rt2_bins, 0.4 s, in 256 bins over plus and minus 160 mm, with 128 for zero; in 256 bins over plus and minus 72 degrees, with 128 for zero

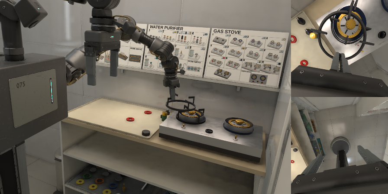R 449 -76 479, 0 0 -100, 0 -100 0, 110. L 487 654 218, 13 12 -98, 65 -76 0, 6. Base. Camera 774 -652 631, -31 90 -30, 94 34 5

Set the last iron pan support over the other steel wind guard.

0 128 128 128 128 128 128 0 128 128 128 128 128 128 255 218 128 128
